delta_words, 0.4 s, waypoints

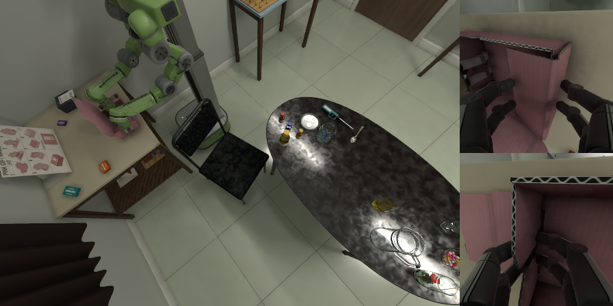R -961 1076 762, -19 96 19, 65 26 -71, 0, tips 19 -7 146, 18 5 144, -18 4 144, -18 -7 146. L -824 1023 600, -48 85 23, 54 49 -68, 65, tips 18 42 146, 18 -39 147, -18 -39 147, -18 39 147. Base. Camera 1092, -12 93 34, 99 13 0

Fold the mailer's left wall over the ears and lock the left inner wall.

R down 7 away 2 tipright 1t500528481i500462472m500462471r500543468 L right 3 down 21 near 2 tipnear 13 ccw 3 tipright 1 close 21t500490499i500512499m500513499r500488499 B500500500
